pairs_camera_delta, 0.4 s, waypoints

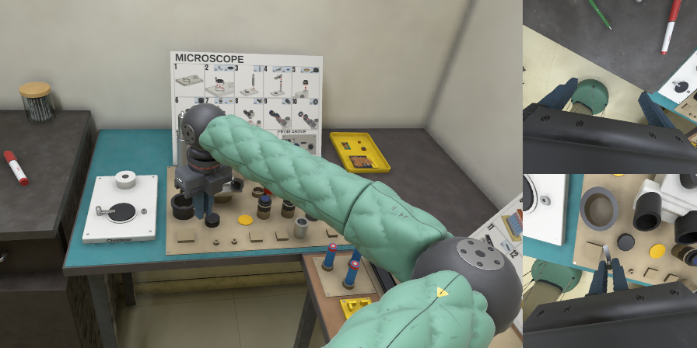R -125 79 909, -10 80 59, 76 -32 56, 11. L -618 -56 697, -9 80 59, 90 -19 40, 110. Camera 680, 10 -80 -59

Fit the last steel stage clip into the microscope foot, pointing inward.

R: position x=-65 y=-22 z=+6 rotation rx=+3.1 ry=-22.3 rz=-16.7 grip=-4 | L: position x=-1 y=+0 z=+0
